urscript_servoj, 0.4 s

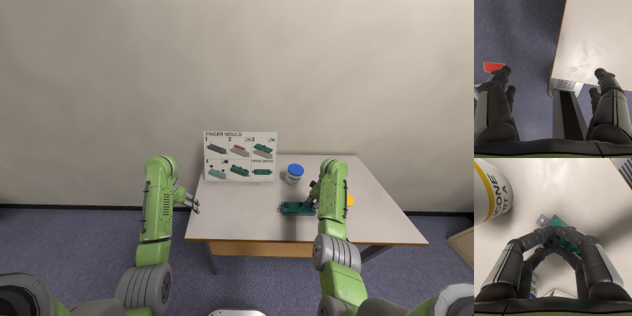R joints 20 11 47 48 130 134 -19, 549 -366 60, 0 0 -100, -63 77 0, 0, tips 19 -5 145, 18 7 146, -18 6 146, -18 -5 146. L joints 8 -23 86 53 111 158 -158, 466 251 139, 0 0 -100, 16 -99 0, 126, tips 18 74 147, 18 -74 147, -18 -74 147, -18 74 147. Torso joints 750. Base. Camera 116 2 754, 74 1 -67, 2 -100 0
servoj([0.3469, 0.1880, 0.8255, 0.8376, 2.2741, 2.3419, -0.3295]) # right
rq_move(255) # right
set_thumb([0.019, -0.005, 0.145]) # right
set_index([0.018, 0.007, 0.146]) # right
set_middle([-0.018, 0.006, 0.146]) # right
set_ring([-0.018, -0.005, 0.146]) # right
servoj([0.1369, -0.4080, 1.5069, 0.9334, 1.9388, 2.7580, -2.7501]) # left
rq_move(0) # left
set_thumb([0.018, 0.074, 0.147]) # left
set_index([0.018, -0.074, 0.147]) # left
set_middle([-0.018, -0.074, 0.147]) # left
set_ring([-0.018, 0.074, 0.147]) # left
set_torso([0.750])
set_base([0.000, 0.000, 0.0000])

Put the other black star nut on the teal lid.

servoj([0.3432, 0.2558, 0.6686, 0.9625, 2.2224, 2.4116, 0.5300]) # right
set_thumb([0.018, 0.006, 0.140]) # right
set_index([0.019, -0.010, 0.137]) # right
set_middle([-0.017, -0.014, 0.135]) # right
set_ring([-0.017, 0.015, 0.135]) # right
servoj([0.1362, -0.4061, 1.5064, 0.9316, 1.9383, 2.7582, -2.7497]) # left
set_base([0.000, 0.000, 0.0001])
